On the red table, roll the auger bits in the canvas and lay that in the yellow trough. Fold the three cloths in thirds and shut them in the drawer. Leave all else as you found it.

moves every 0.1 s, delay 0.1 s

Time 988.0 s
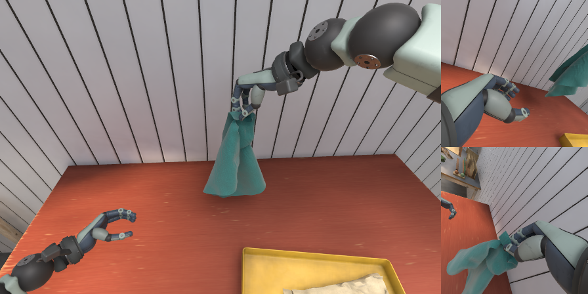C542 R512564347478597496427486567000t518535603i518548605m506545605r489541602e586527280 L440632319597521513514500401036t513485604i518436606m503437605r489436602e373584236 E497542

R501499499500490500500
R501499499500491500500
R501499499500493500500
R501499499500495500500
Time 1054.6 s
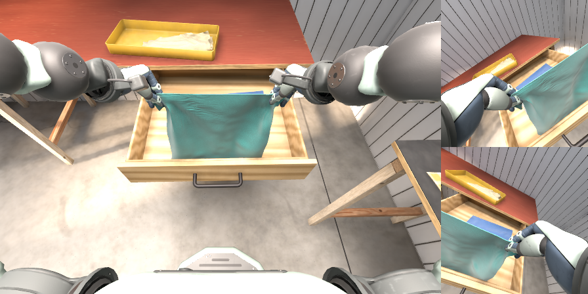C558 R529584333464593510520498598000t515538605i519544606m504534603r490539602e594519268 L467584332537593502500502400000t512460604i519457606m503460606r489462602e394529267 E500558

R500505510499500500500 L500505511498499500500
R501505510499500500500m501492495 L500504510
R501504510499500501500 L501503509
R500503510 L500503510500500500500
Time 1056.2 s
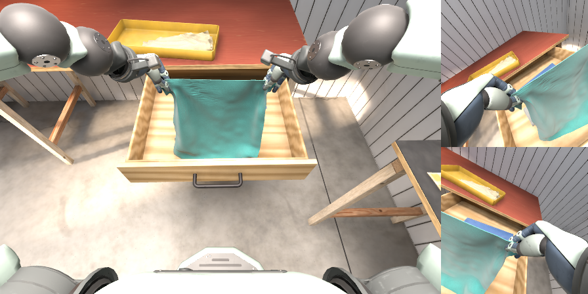C558 R529592352463592508520500598000t515538605i519544606m504534603r490539602e589524280 L467592350537593500501500400000t512460604i519457606m503460606r489462602e401531278 E500558

R500502506 L500502506
R500501504 L500501504
L500500502
hold
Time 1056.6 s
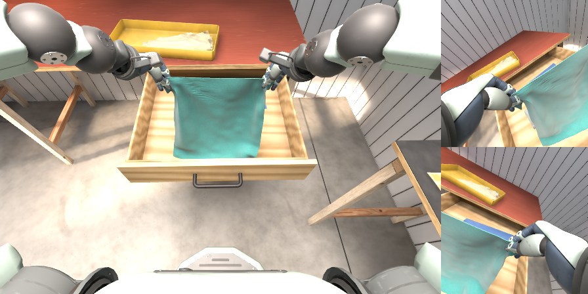C558 R529592354463593508520500598000t515538605i519544606m504534603r490539602e589525281 L467592353537593500501500400000t512460604i519457606m503460606r489462602e402532279 E500558

R501500499
hold
hold
R500499499
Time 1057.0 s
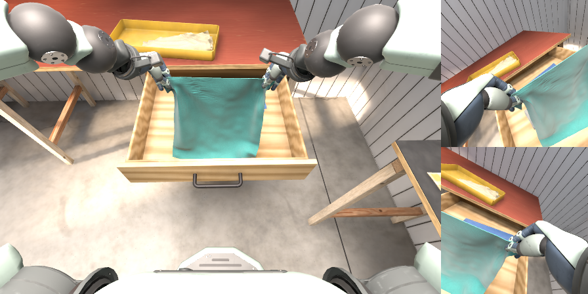C558 R529593354463592508520500598000t515538605i519544606m504534603r490539602e589525281 L467592353537593501501500400000t512460604i519457606m503460606r489462602e402532280 E500558

hold
L501499497
L501499495
L501498493
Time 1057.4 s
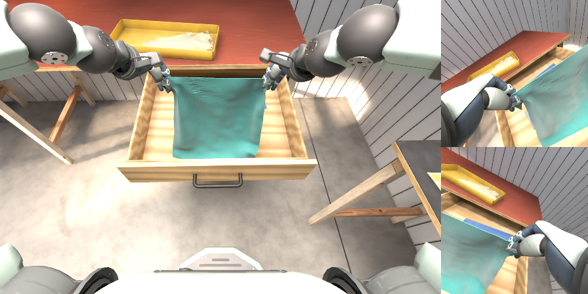C558 R529593354463592508520500598000t515538605i519544606m504534603r490539602e589525281 L467592352537593500501500400000t512460604i519457606m503460606r489462602e402531279 E500558

L501497491
L501497489499500500500
L501497488
L501496489
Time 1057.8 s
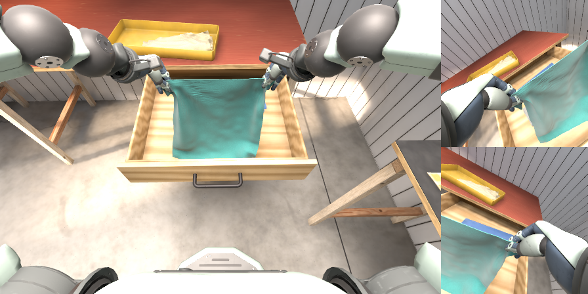C558 R529593354463592508520500598000t515538605i519544606m504534603r490539602e589525281 L468592348537593500501499400000t512460604i519457606m503460606r489462602e401531277 E500558

L501497489
L501497489
L501497488e496502497
L502497489
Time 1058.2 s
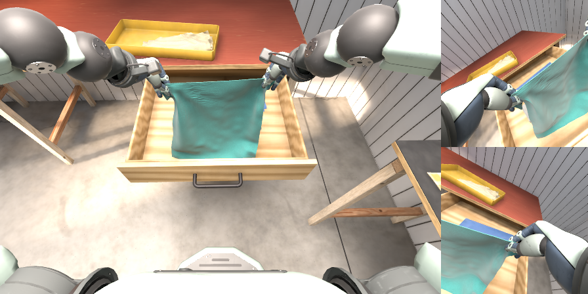C558 R529593354463592508520500598000t515538605i519544606m504534603r490539602e589525281 L468590344537593500501500400000t512460604i519457606m503460606r489462602e399530275 E500558

L501500490
L501501492
L501502494
hold
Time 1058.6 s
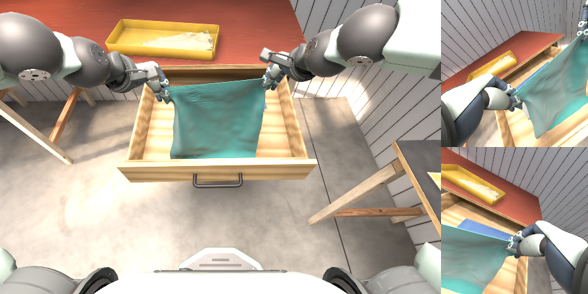C558 R529592354463592508520500598000t515538605i519544606m504534603r490539602e589525281 L468591341537593500501499400000t512460604i519457606m503460606r489462602e398530275 E500558

L500501498
hold
hold
L500499499
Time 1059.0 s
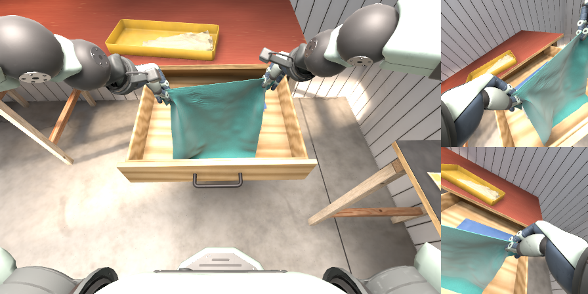C558 R529592354463592508520500598000t515538605i519544606m504534603r490539602e589525281 L468591341537593500501499400000t512460604i519457606m503460606r489462602e398531274 E500558

hold
hold
hold
hold
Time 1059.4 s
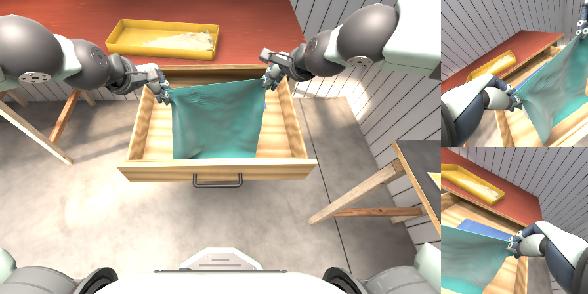C558 R529592354463592508520500598000t515538605i519544606m504534603r490539602e589525281 L468591341537593500501499400000t512460604i519457606m503460606r489462602e398531274 E500558

R500500500 L500500501
R500501501 L500502504
R500502503 L499503508
R500503504499500499500 L499504510
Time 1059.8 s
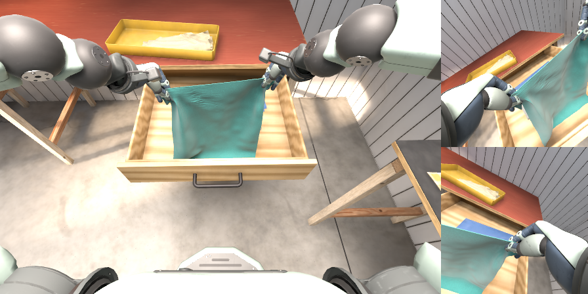C558 R529593355463592508520500598000t515538605i519544606m504534603r490539602e588525282 L468592343537593500501499400000t512460604i519457606m503460606r489462602e399531276 E500558

R500503505 L499504511
R499503504 L499505511501499499500
R499503504 L499504510
R500503504 L499504510
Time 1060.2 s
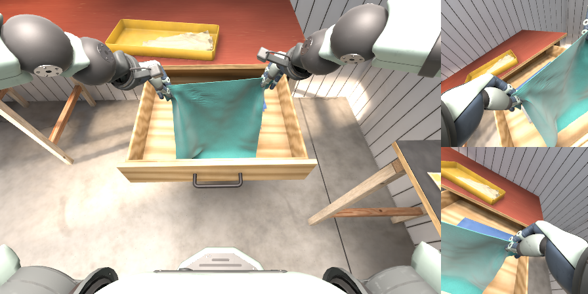C558 R529595357464593507520501598000t515538605i519544606m504534603r490539602e587526284 L468594348538593501501500400000t512460604i519457606m503460606r489462602e400532278 E500558

R501503504 L500505510
R501503505 L500505511
R500503505 L500505511
R500503504 L499505510
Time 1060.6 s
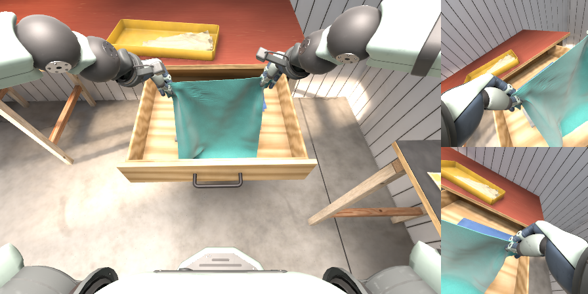C558 R529596360464593507520501598000t515538605i519544606m504534603r490539602e586527285 L467596353538593500501500400000t512460604i519457606m503460606r489462602e401534281 E500558

R500503504 L499505510
R500503504 L500505510
R500503505 L501505510
R500503505 L501505510
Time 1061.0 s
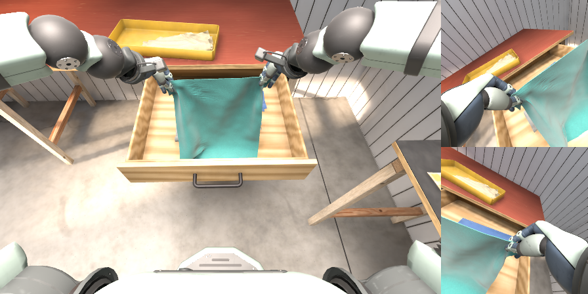C558 R529598362464593507520501598000t515538605i519544606m504534603r490539602e585528287 L467599357538593500501500400000t512460604i519457606m503460606r489462602e403535284 E500558

R500503504 L500505510
R500502504 L499505510
R500502504 L500505509
R500502503 L500504509
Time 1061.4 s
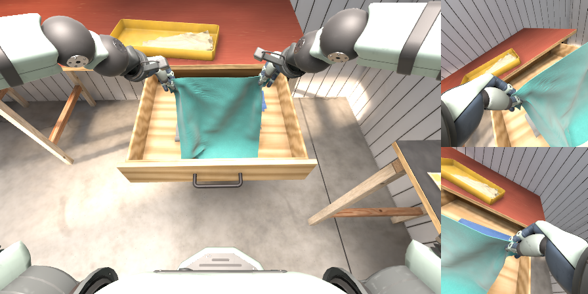C558 R529599364464593507520501598000t515538605i519544606m504534603r490539602e584529288 L467601362538593501501500400000t512460604i519457606m503460606r489462602e405536286 E500558

R501502502 L500503506
R501501502 L500502504
hold
hold
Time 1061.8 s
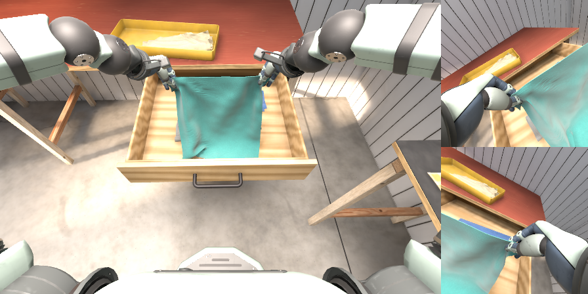C558 R529600365464593507520501598000t515538605i519544606m504534603r490539602e584529289 L467602364538593501501500400000t512460604i519457606m503460606r489462602e406537288 E500558

L500499499
hold
hold
hold
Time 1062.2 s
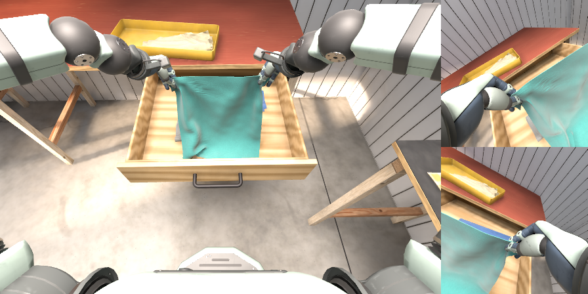C558 R529600365464593507520501598000t515538605i519544606m504534603r490539602e584529289 L467602364538593501501500400000t512460604i519457606m503460606r489462602e406537288 E500558

hold
hold
hold
hold
